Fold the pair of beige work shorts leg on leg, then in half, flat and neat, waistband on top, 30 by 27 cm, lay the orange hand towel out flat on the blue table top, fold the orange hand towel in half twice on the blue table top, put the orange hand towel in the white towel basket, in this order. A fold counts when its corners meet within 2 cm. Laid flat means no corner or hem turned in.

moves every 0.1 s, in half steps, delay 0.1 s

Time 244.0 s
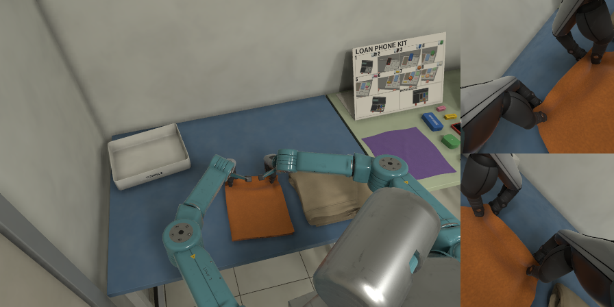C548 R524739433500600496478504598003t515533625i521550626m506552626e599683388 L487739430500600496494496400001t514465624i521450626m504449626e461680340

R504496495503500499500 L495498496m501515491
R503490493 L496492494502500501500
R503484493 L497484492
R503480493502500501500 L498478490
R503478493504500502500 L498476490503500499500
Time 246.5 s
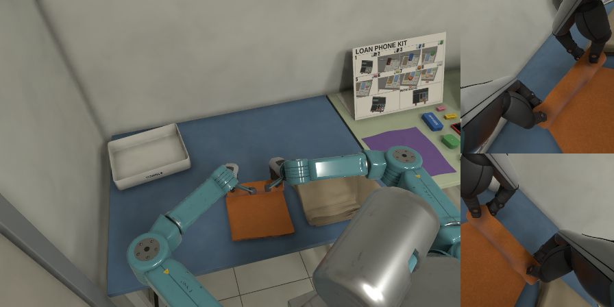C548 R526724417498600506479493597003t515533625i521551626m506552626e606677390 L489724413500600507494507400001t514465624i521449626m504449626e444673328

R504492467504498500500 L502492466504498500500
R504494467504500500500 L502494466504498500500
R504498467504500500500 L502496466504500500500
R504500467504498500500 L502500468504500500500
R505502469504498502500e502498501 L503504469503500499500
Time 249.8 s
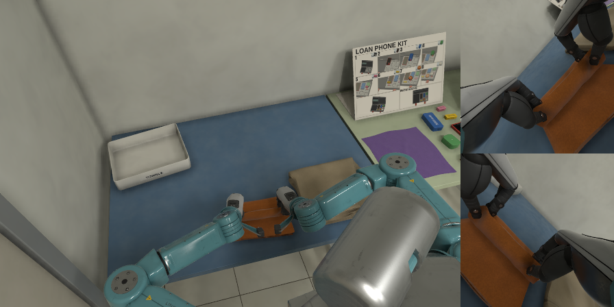C548 R530730394496598519477481595003t516533625i521551626m506552626e605683389 L493730389501598519496519402001t514465624i521449626m504449626e433680311

R501514487e496502500 L501512489502500501500
L501508494
hold
hold
hold
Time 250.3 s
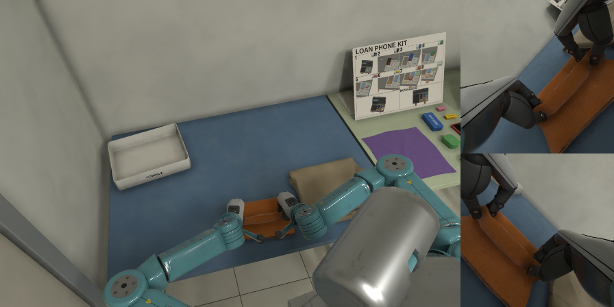C548 R530733391495598520478480595003t515533625i521551626m506552626e604684389 L493733387501598520496520402001t514465624i521449626m504449626e433682310

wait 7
L498500504
L498498508
L498498508
L498498508i496527485
hold
Lm501516491
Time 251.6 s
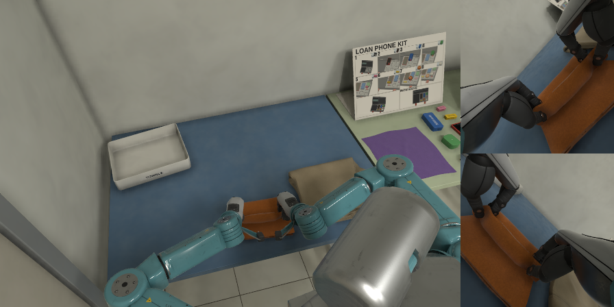C548 R530733391495598520478480595003t515533625i521551626m506552626e604684389 L493732389501598520496520402001t514465624i522450626m504449626e433681311

hold
hold
R501500498t504535484i497477488m499489493 L501500498t505466484i497522489m501511493
Rt501512495i499499498m498507499 Lt503489496i499499499m500493499
R502500496t500484500i500526501m499527501 L499500497t501518501i500474502m499476501
R500500496498500499500t500473500i500534500m500531500 L500498496498500499500t501529501i500467500m498468500
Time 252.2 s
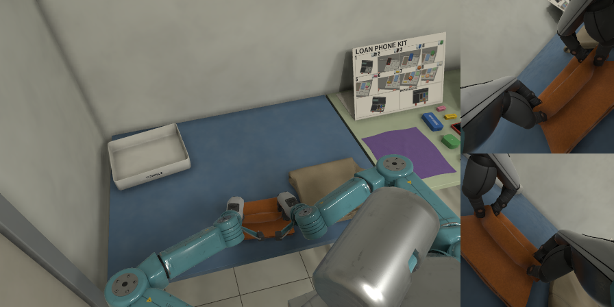C548 R530733391495598520478480595004t515534624i521553626m504554626e604684389 L493732389501598520496520402003t514465624i521448626m507446626e433681310

R499498497t500469500i500532498m501525499 Lt501532499i499472498m498473498
R499496497498500499500t500483500i500515498 L501496498497500501500t500516499i499484498m499486498
R501496498t500495500i500504499 L502496496t500504499i500494499
R502496496498500499500t500501500m500501500 L502496496
R502496496i500499500 L502496496498500499500
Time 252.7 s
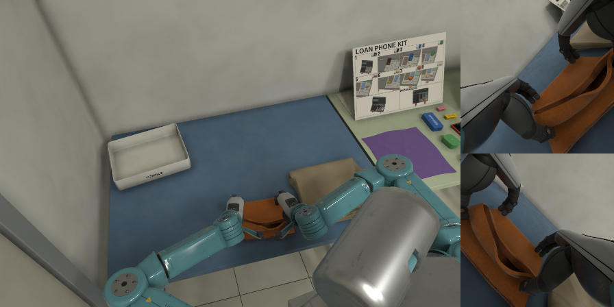C548 R530732390496598518477481596066t515506624i521587625m504587625e604684389 L493732388501598519496519402065t515494624i521413625m504413625e433681310

R499496497498500499500 L499496497
R499494497 L499494497498500499500
R499494497498500499500 L501494498497500501500
R500494496 L502494496
R502494496497500501500 L502494496
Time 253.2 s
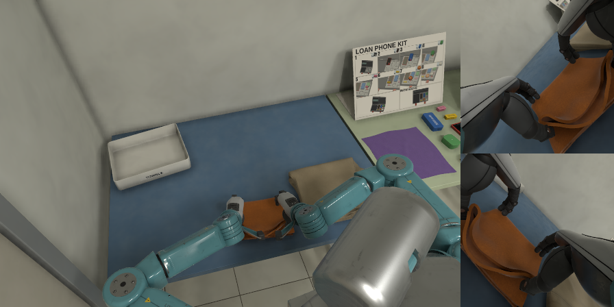C548 R530731389496599517477483596065t515507624i521587625m504587625e604683389 L493730387501599517496517402065t515493624i521413625m504413625e433679311

R500492496 L499492497498500499500e499486502
R499492497498500499500 L499492497
R499486497496500498500 L499488497497500501500
R500480500496500498500 L501482498496500500500
R501474498496500498500 L501474498496500500500
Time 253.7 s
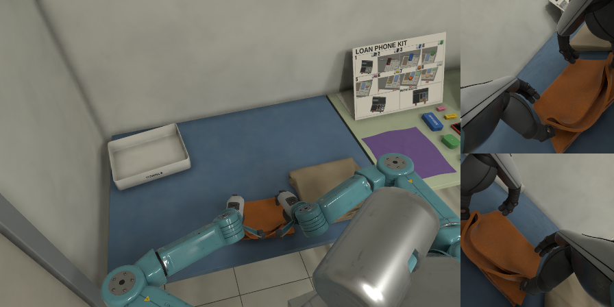C548 R530728388496599514477485596065t515507624i521587625m504587625e604682389 L493728386500599515496515401065t515493624i521413625m504413625e432676311

R500470500494500499500 L500470500494500499500
R501468498494500499500 L500468500494500499500
R500470500495500497500 L500466500496500500500
R501472498496500498500e498472504 L501472498495500502500
R500478500496500498500e500468504 L501478498496500500500
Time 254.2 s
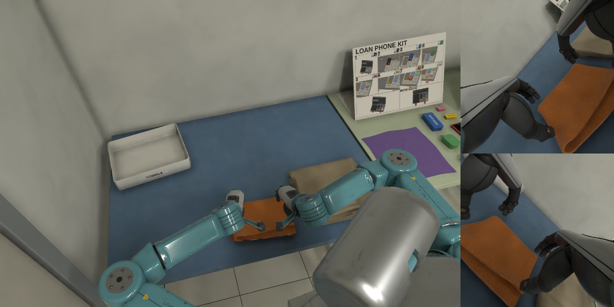C548 R530721388498599510477490597065t515507624i521587625m504587625e604679390 L493721386501599511496511401065t515493624i521413625m504413625e432672312

R500488500 L500488500
R500496500 L500494500
hold
hold
L500502500
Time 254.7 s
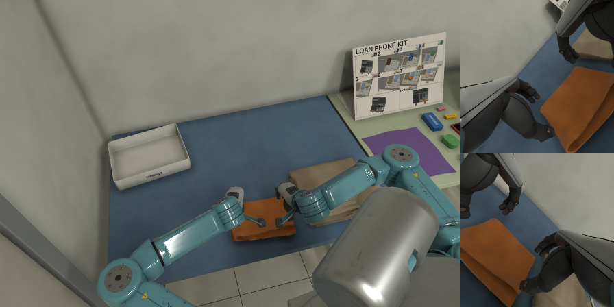C548 R530718388498600509477491597065t515507624i521587625m504587625e604675390 L493718385501600509496509400065t515493624i521413625m504413625e433671312

hold
hold
L500502500
hold
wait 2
R501504498e500494500
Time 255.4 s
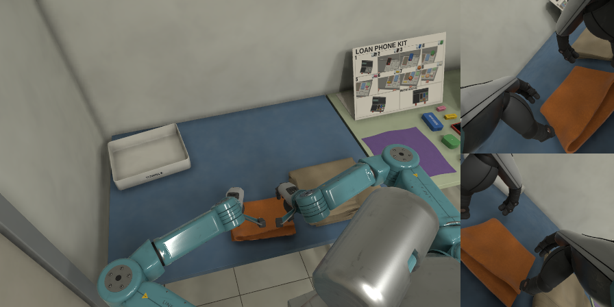C548 R530718388498600509477491597065t515507624i521587625m504587625e604675390 L493718385501600509496509400065t515493624i521413625m504413625e433671312

R500510496502502501500e497490501
R500514496502504501500e494490499
R501516494502506501500e492494498
R503518495502506501500e492502498
R503520493502506501500e492508498
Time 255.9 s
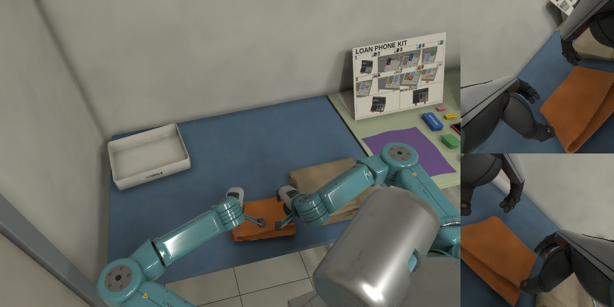C548 R531722386498599510481490598065t515507624i521587625m504587625e602673390 L493718385501600509496509400065t515493624i521413625m504413625e433671312

R503522495502506501500e490506498
R501522494504506500500e486502498
R500524496504506500500e486500498
R500524496502508501500e486500498
R501524498502506501500e490504498
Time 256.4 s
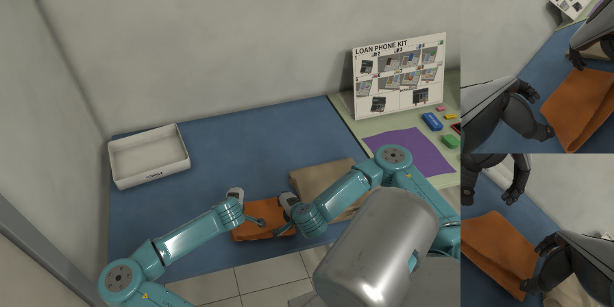C548 R531728385498599513487487598065t515507624i521587625m504587625e599674389 L493718385501600509496509400065t515493624i521413625m504413625e433671312

R501524498502504501500e493510497
R500522500
R500522500500502500500
R500520500
R500518500
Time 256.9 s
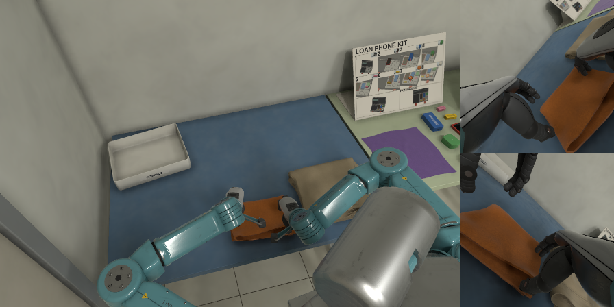C548 R531734385498599514489486598065t515507624i521587625m504587625e597677389 L493718385501600509496509400065t515493624i521413625m504413625e433671312

R500514500
R500512500
R500508500
hold
hold
